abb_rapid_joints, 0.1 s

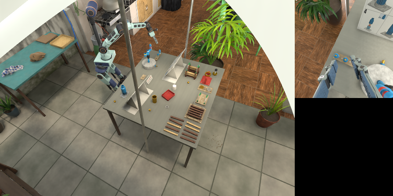R joints -9 44 32 67 -33 54 25, 675 308 283, 38 13 -92, 34 -94 1, 41. Torso joints 361. Base. Camera 993 -1713 1638, -16 60 -79, 98 17 -7
MoveAbsJ [-9.2,43.5,32.2,67.0,-32.8,53.6,24.5], vmax, fine, tool0;
g_MoveTo 41.4;
Set_torso [361.2];
Set_base [0.0,0.0,0.0];

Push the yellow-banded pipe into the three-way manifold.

MoveAbsJ [-9.2,46.5,31.6,70.7,-36.3,47.3,28.0], vmax, fine, tool0;
Set_base [-0.1,-0.1,0.0];
